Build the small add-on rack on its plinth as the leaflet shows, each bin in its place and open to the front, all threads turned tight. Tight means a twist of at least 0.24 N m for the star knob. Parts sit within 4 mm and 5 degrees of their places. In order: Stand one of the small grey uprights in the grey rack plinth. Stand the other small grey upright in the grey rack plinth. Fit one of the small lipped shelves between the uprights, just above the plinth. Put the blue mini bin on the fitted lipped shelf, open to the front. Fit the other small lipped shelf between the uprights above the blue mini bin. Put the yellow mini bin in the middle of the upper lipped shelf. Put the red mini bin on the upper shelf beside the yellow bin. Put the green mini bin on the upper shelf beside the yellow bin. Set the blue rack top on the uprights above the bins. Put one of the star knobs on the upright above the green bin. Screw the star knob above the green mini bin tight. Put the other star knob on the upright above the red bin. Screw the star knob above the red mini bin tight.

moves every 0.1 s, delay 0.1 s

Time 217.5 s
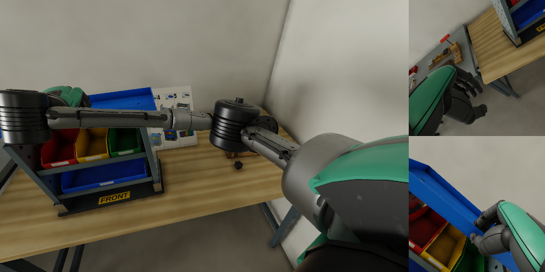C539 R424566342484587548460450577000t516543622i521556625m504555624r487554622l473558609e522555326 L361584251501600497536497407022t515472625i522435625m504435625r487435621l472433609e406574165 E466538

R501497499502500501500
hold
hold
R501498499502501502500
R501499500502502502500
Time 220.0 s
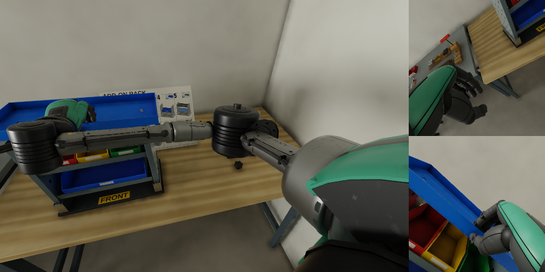C539 R424572343482582555466443574000t517543622i521556625m504554624r488553622l473556609e523558326 L361584251501600497536497407022t515472625i522435625m504435625r487435621l472433609e406574165 E466538

R500505498503500501500
hold
hold
hold
R500497501498500499500
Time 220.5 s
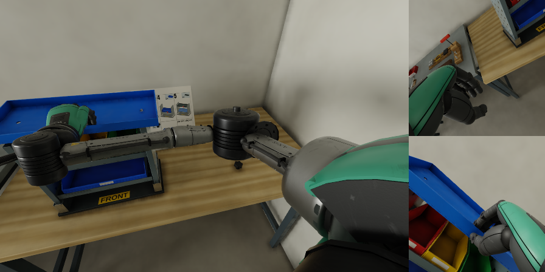C539 R424574343481579558467439572000t516543622i521556624m504554624r488553622l473557609e523559326 L361584251501600497536497407022t515472625i522435625m504435625r487435621l472433609e405574166 E466538

R500492502496500498500
R500488502495500498500
R500485502496500499500
R500484501497500499500
R501485501497501499500
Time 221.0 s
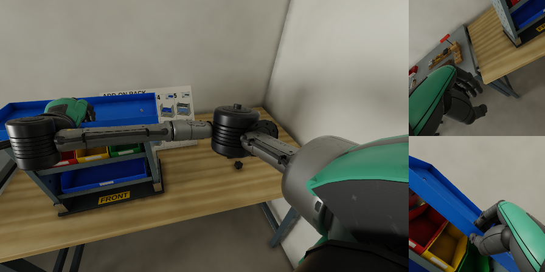C539 R424571343483584552465446576000t516542622i521556624m504554624r488553622l473557609e522558325 L361584251501600497536497407022t515472625i522435625m504435625r487435621l472433609e406574165 E466538

R501489500
hold
hold
hold
R500496499502499501500
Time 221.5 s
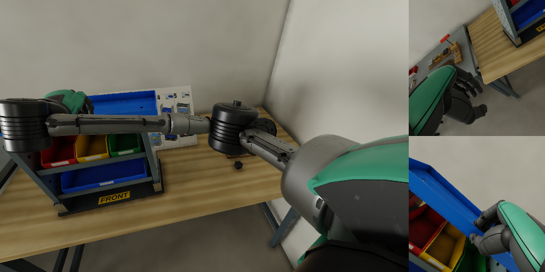C539 R424568343485586548464450579000t516542622i521556624m504554624r488553622l473557609e521556326 L361584251501600497536497407022t515472625i522435625m504435625r487435621l472433609e406574165 E466538

hold
R500497499501499500500
R500497498501499500500
hold
hold
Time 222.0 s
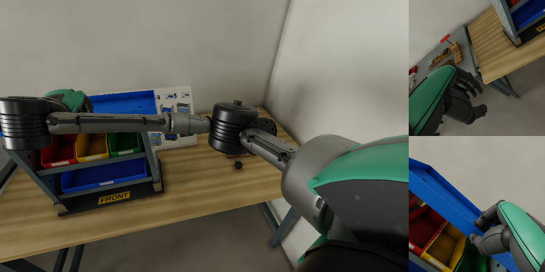C539 R424567343485587547463451579000t516542622i521556624m504554624r488553622l473557609e521556326 L361584251501600497536497407022t515472625i522435625m504435625r487435621l472433609e406574165 E466538

hold
R501498499502500500500
R502499499503500500500
R502500498
R501500498503500501500
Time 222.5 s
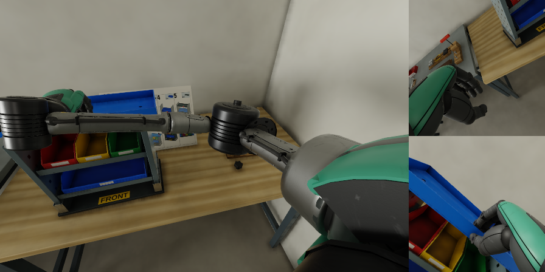C539 R424567343485587548462450578000t516542622i521556624m504554624r488553622l473557609e521556326 L361584251501600497536497407022t515472625i522435625m504435625r487435621l472433609e406574165 E466538

R501501498503500501500
R501501498504500501500e502498501
R501502498
R501501499504500501500t500528485l501498499
R501503499504500501500
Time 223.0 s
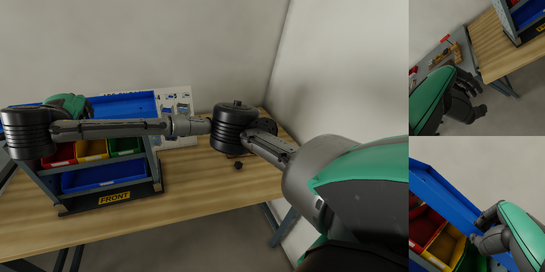C539 R424569343485585550463448577000t516542622i521556624m504554624r488553622l473557609e522556326 L361584251501600497536497407022t515472625i522435625m504435625r487435621l472433609e406574165 E466538

R501504499504500501500
R501505498505500502500
R501507498505500502500l501500500
R501509498505500501500
R500508499504500501500
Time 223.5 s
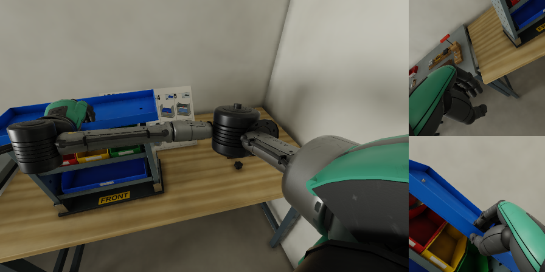C539 R424572343483582555463443574000t516542622i521555624m504554624r488553622l474557609e523558326 L361584251501600497536497407022t515472625i522435625m504435625r487435621l472433609e406574165 E466538

R501506499503500501500
hold
Rt501527486m500492496l499500500
hold
R500498499502500501500
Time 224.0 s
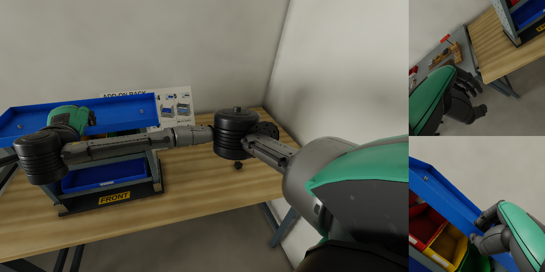C539 R424575343483580557464441572000t516542622i521556624m504554624r488553622l474557609e523559326 L361584251501600497536497407022t515472625i522435625m504435625r487435621l472433609e405574165 E466538

hold
hold
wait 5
Rt501527487i499474486m501493496
R500500500500500500500t500513494i499487494m501496498r500496498
R500501501t500499500i501500500m500501500r500501500
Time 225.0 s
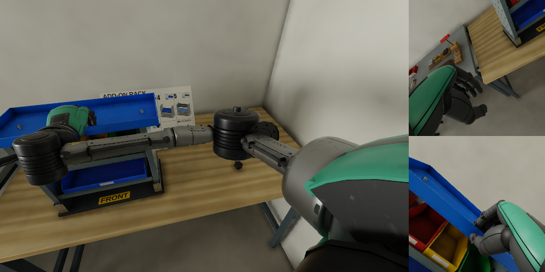C539 R424575342482580557464441572000t516542622i520556624m503554625r488553622l473557609e523559325 L361584251501600497536497407022t515472625i522435625m504435625r487435621l472433609e406574165 E466538

R501501501500500500500i501501500l500501500
R501501501t500498500i500501500m500502500r501502500l500502500
Rt500498500i500501499m500502499r500502500l500503500
Rt500497500i500502499m500503499r500503500l500504500
Rt499491501i500507500m500507500r500509499l500507500
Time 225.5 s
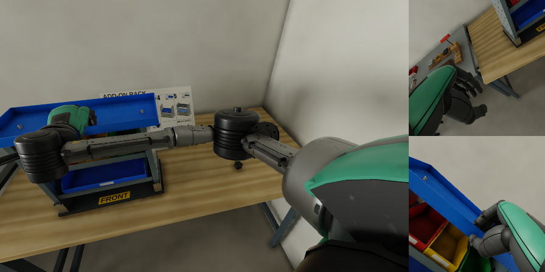C539 R424575343482581556464441572004t516539622i521559625m503557624r488556622l473560609e523560326 L361584251501600497536497407022t515472625i522435625m504435625r487435621l472433609e405574166 E466538

Rt499488502i500507501m500507501r500509499l499506500
Rt499492502i500503501m501505501
Rr499502500l499502500
R500500500
hold
R500495500
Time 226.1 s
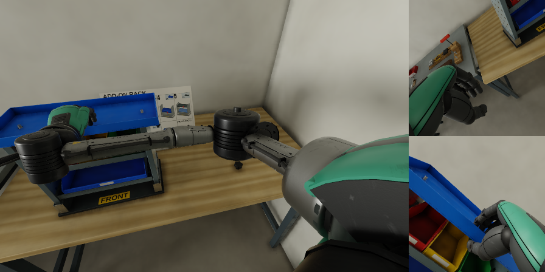C539 R424575343482580557464441572021t515528624i521565625m504565625r487565622l472567609e523560326 L361584251501600497536497407022t515472625i522435625m504435625r487435621l472433609e405574166 E466538

R500487500
R501481495
R503478488
R506480481
R507486476
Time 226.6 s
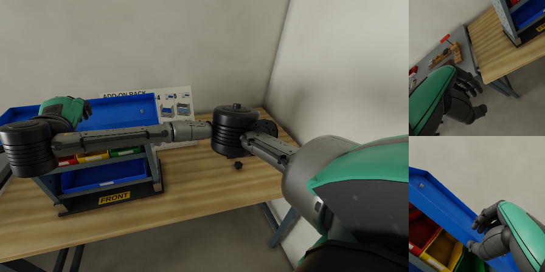C539 R425567340482580557464441572021t515529624i521564625m504565625r487565622l472567609e522558326 L361584251501600497536497407022t515472625i522435625m504435625r487435621l472433609e405574165 E466538

R506491477e495496499
R505494481
R503496489
hold
hold
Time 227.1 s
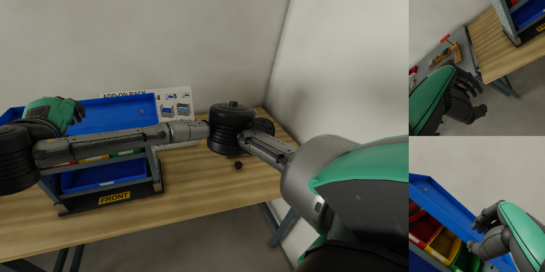C539 R428564331482580557464441572021t515529624i521564625m504565625r487565622l472567609e520556325 L361584251501600497536497407022t515472625i522435625m504435625r487435621l472433609e405574166 E466538

hold
hold
hold
R499500500
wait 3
Rt500499500i500503501m500499500
Rt500489502i499514503m500492494r501494497l501498500
Rt500475502i497528502m501479474r502479482l504486494
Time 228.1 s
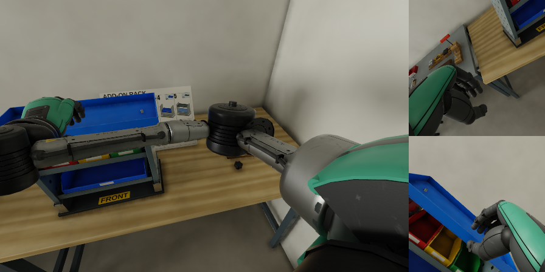C539 R427564331482580557464441572021t515528624i521565626m504564625r487565622l472567609e519556325 L361584251501600497536497407022t515472625i522435625m504435625r487435621l472433609e405574165 E466538

Rt500466499i495534498m502480458r502475463l507472476
Rt500471496i495525495m502490461r501482456l506475459
Ri497513496m501499480r501495469l501489461
Rt500492498m500500494r500501486l500500477
Rm500501496r500500495l500501494
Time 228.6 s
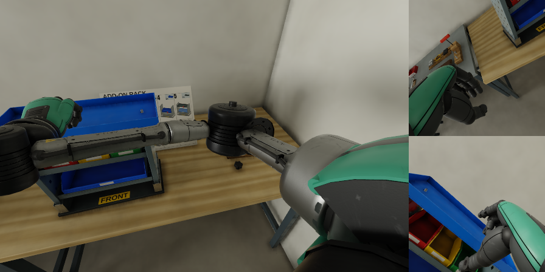C539 R427564331482580557464441572067t515491623i515602625m506543578r490538574l479538569e519556325 L361584251501600497536497407022t515472625i522435625m504435625r487435621l472433609e405574165 E466538

Rr500501495l500500497
Rr501500498l500500498
Rr500500498
Rr500501499
Rr500501499
R501500500t500507502i500498501
R504499500499495499500t500513501i500493501
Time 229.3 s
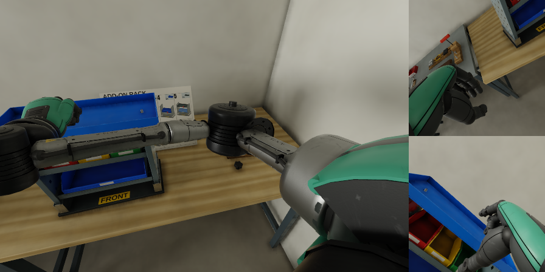C539 R427564331482580557464441572072t515487623i515604624m506544574r490540566l478539560e519556325 L361584251501600497536497407022t515472625i522435625m504435625r487435621l472433609e405574165 E466538

R510498501497488499500t500516501i500488501
R521496503494479497500t500512500i500487500
R533497503492473496500t500511500i500488500e567498518
R547502503490478494500t500511500i500488500
R558509504488487493500m500500499r500500499l501500499
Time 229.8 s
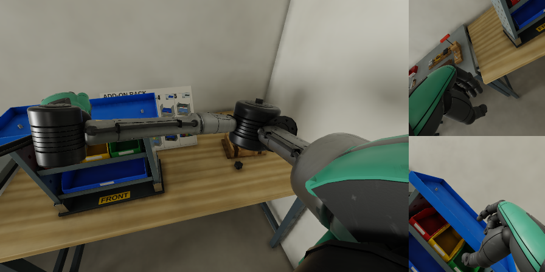C539 R435563331473585545444448564045t515506624i515588625m506544574r490540566l478539560e537557331 L361584251501600497536497407022t515472625i522435625m504435625r487435621l472433609e406574166 E466538

R562519506488501493500t500499500i500499500m500499500
R562526510489513493500t500501500i500498500e549500495
R560532514490522493500t501514498i501484498m500500499r500500499l500500499e540501494
R559536519491527495500t500499500i500499500m500501500r500500501l500500501e533503491
R557539522491530496500t500498500i500503500r500500501l500500501e530505490
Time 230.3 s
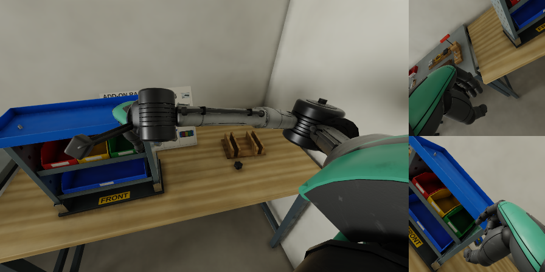C539 R465574335483594529443467575029t515516624i515576625m506543574r490540565l479539559e566557331 L361584251501600497536497407022t515472625i522435625m504435625r487435621l472433609e405574166 E466538

R556539525492532497500m500500501
R554540527493532498500
R553542530493532499500
R551542532493532500500
R550542533494531500500
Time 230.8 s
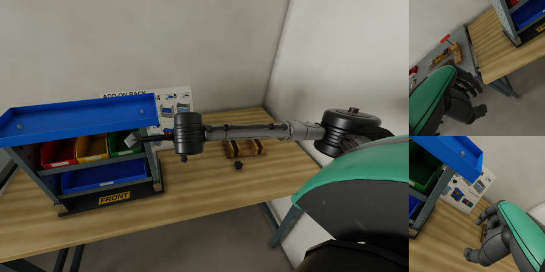C539 R494594347500598519490481598033t515514624i515579625m506544574r490540566l479539560e581559324 L361584251501600497536497407022t515472625i522435625m504435625r487435621l472433609e405574166 E466538

R549542534495530501500e516499491
R548542535496529501500e513498493
R547541536496528502500
R546542536496527502500
R545542538497526503500
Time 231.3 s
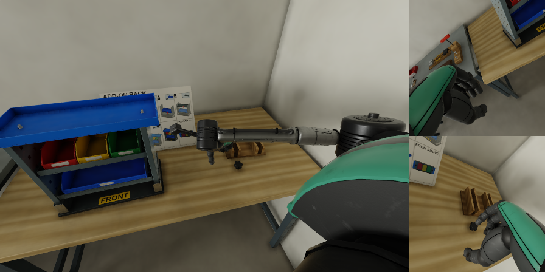C539 R519616365504600508541491591033t515514624i515579625m506544574r490540566l479539560e589559320 L361584251501600497536497407022t515472625i522435625m504435625r487435621l472433609e405574165 E466538

R544542538497525503500
R541538536498522503500
R536534533499520502500
R527526525499515502500
R517518517500510501500
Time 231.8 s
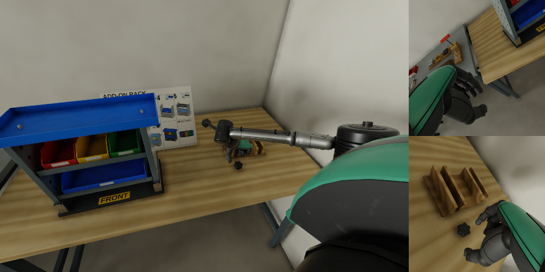C539 R540637383501600501575498566033t515514624i515579625m506544574r490540566l479539560e588564319 L361584251501600497536497407022t515472625i522435625m504435625r487435621l472433609e405574165 E466538

R509508509500505501500
R503503503
hold
hold
hold
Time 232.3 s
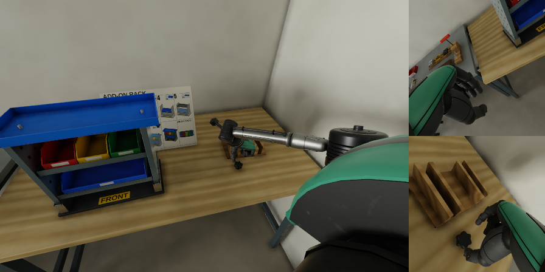C539 R545642388500600500581500558033t515514624i515579625m506544574r490540566l479539560e585566319 L361584251501600497536497407022t515472625i522435625m504435625r487435621l472433609e405574166 E466538

hold
R500506499e499499501
R500514499501499500500
R501521499
R501523499
R500521500
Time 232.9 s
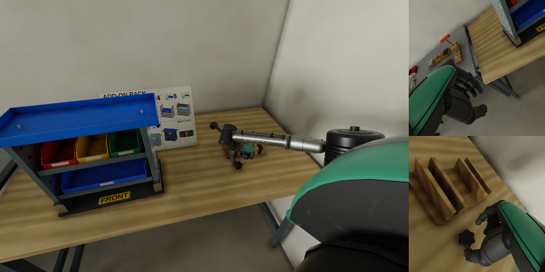C539 R545647388500600501581500559033t515514624i515579625m506544574r490540566l479539560e584567319 L361584251501600497536497407022t515472625i522435625m504435625r487435621l472433609e405574166 E466538

R500515500
R500508500
hold
hold
hold
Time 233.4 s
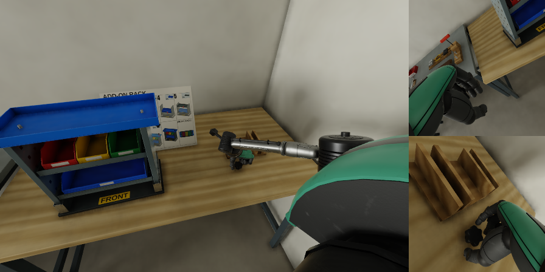C539 R545653388500600501581500559033t515514624i515579625m506544574r490540566l479539560e582570319 L361584251501600497536497407022t515472625i522435625m504435625r487435621l472433609e405574165 E466538

Rt500506500i500495500
hold
Ri500495500
Rt500504500i500496500
Rt500503500i500496500
Rt500503500i500496500
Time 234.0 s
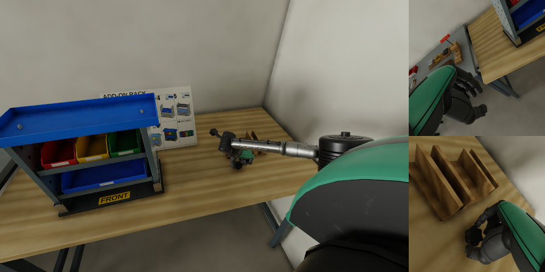C539 R545653388500600501581500559024t515520624i515573625m506544574r490540566l479539560e582570319 L361584251501600497536497407022t515472625i522435625m504435625r487435621l472433609e405574165 E466538

Rt500504500i500496500
Ri500496500
Rt500502500i500498500
Rt500508498i500492498m500500498r500501498l500500498
Rt501514496i502485496m500500497r500500497
Rt501516496i502484496m500500497l501500497
Rt501517496i502483496m500500497r500500497
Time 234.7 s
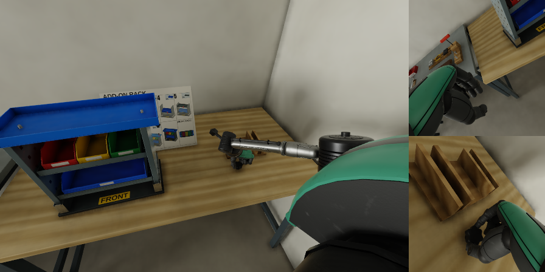C539 R545653388500600501581500559018t515524624i515569625m506544572r490540564l479539558e582570319 L361584251501600497536497407022t515472625i522435625m504435625r487435621l472433609e405574165 E466538

R500500500m500500497r500500497l501501497
R500495500m500500497r500500497
R500487500m500500497r500500497l500500498
R500477500m500500497r500500497l500500498
R500470500
R500470500m500500497r499501498l500501498
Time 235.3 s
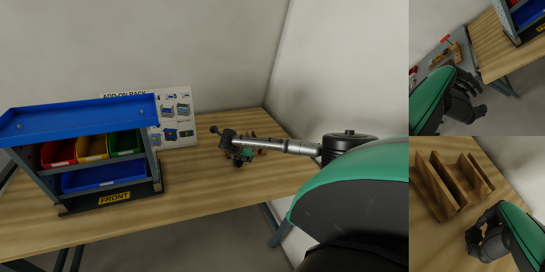C539 R545649388500600501581500559017t515524624i515569625m506544567r491540559l479540554e584568319 L361584251501600497536497407022t515472625i522435625m504435625r487435621l472433609e405574165 E466538

R500476500
R500485500
Rm500501498r500501499l500501499
hold
R500500500
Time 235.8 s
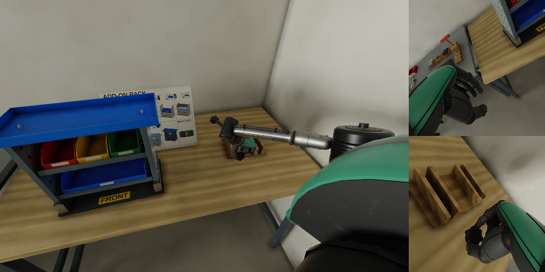C539 R545638388500600501581500559017t515524624i515569625m507544564r490541557l479541552e587564319 L361584251501600497536497407022t515472625i522435625m504435625r487435621l472433609e405574166 E466538

Rr500501499
R496495499500496500500
R490487499500491500500
R482475499500484500500
R474463498500478500500e508483502
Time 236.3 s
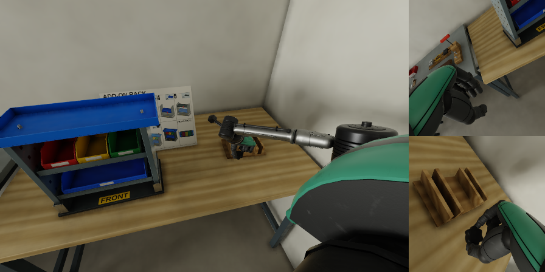C539 R543635387500600501575500566018t515524624i515569625m507545562r490542556l478542551e588563319 L361584251501600497536497407022t515472625i522435625m504435625r487435621l472433609e405574165 E466538

R469454497500474500500
R467449495500472500500
R467446494499472500500
R467445493499473500500
R466446493499473501500
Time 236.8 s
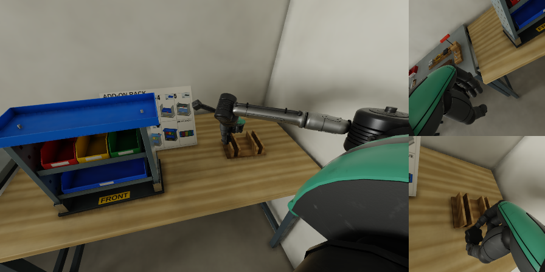C539 R527610385500600501537500593018t515524624i515569625m507545562r490542556l478542551e592555320 L361584251501600497536497407022t515472625i522435625m504435625r487435621l472433609e405574166 E466538

R466447493500473501500
R466447492500473500500
R465447492500473500500
R463448491499473500500e486491511
R461450491499472501500
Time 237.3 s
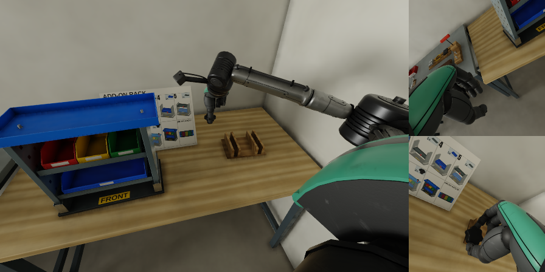C539 R509583381500600501490499600018t515524624i515569625m507545562r490542556l478542551e590550322 L361584251501600497536497407022t515472625i522435625m504435625r487435621l472433609e405574165 E466538

R459452491499471501500
R456455492500469500500
R453460492500467500500
R451467492500466500500
R449478493500466501500
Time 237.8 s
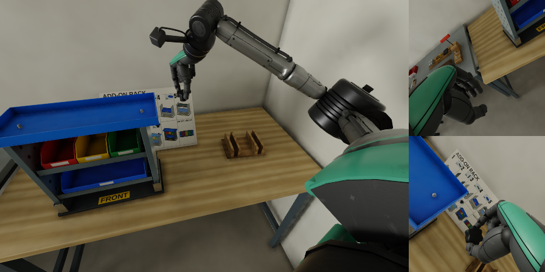C539 R486560376500600499440501580018t515524624i515569625m507545562r490542556l478542551e576547330 L361584251501600497536497407022t515472625i522435625m504435625r487435621l472433609e405574165 E466538

R447490494500466501500
R449504496500468500500
R453516498500471500500
R462522500500477500500
R474521501500484501500
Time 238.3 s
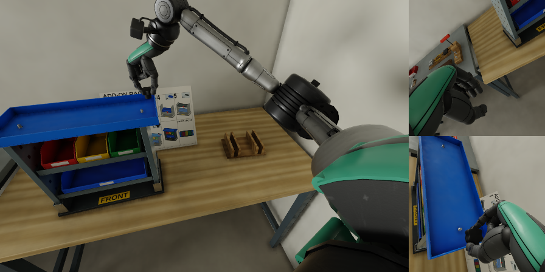C539 R461559374501600499406501535018t515524624i515569625m507545562r490542556l478542551e554546334 L361584251501600497536497407022t515472625i522435625m504435625r487435621l472433609e405574165 E466538

R486514501500491501500
hold
R500501500
hold
hold
